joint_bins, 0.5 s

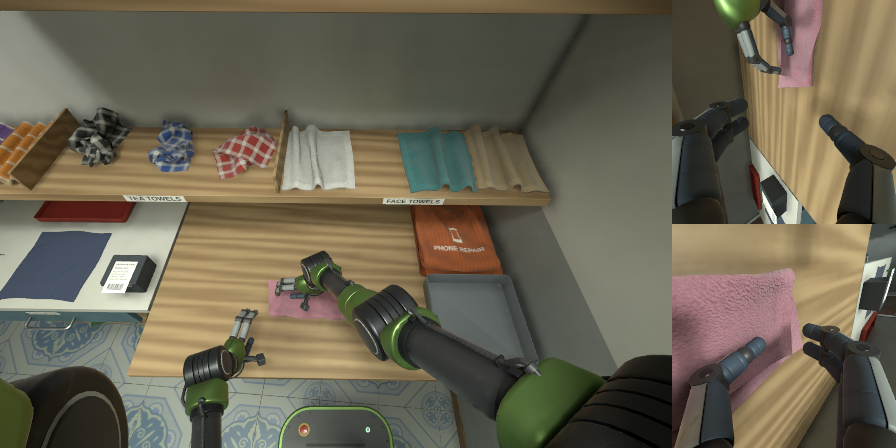R joints -33 33 23 6 -53 -56, 514 164 41, 6 72 -69, 5 69 72, 41, tips 0 -29 146, 12 28 147, -12 29 147. L joints 15 -33 113 6 -66 -26, 369 242 137, 80 -12 -58, -58 9 -81, 78, tips 0 49 145, 12 -47 146, -12 -47 146. Torso joints 817. Base. Head 0 54. Camera 105 1 1013, 58 0 -81, 0 -100 0

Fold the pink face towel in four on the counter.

126 145 93 129 146 128 81 128 128 128 128 128 128 128 128 128 128 128 128 128 129 128 160 128 128 128 128 128 128 128 128 128 129 128 128 128 128 128
